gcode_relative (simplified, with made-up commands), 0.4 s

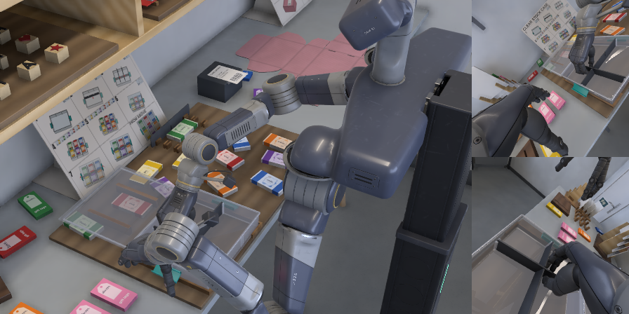R 419 195 47, 0 1 -100, 3 100 1, 14, tips 15 32 124, 24 61 125, 6 61 125, -10 41 61, -22 40 55. L 342 402 173, 0 0 -100, -94 34 0, 96, tips 15 12 123, 21 -106 124, 4 -106 125, -13 -107 122, -28 -104 102. Base. Camera -250 1098 1188, 39 -68 -62, -87 -50 0

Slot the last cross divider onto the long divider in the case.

T1 G91 G1 X20.4 Y-28.0 Z42.5 A0.0 B0.0 C-5.5 S32.4
T1 M100 (thumb) 0.0 -7.1 0.0
T1 M100 (index) 0.0 8.8 0.0
T1 M100 (middle) 0.0 7.0 0.0
T1 M100 (little) 0.9 -0.6 3.6
T2 G91 G1 X-0.1 Y0.3 Z-0.1
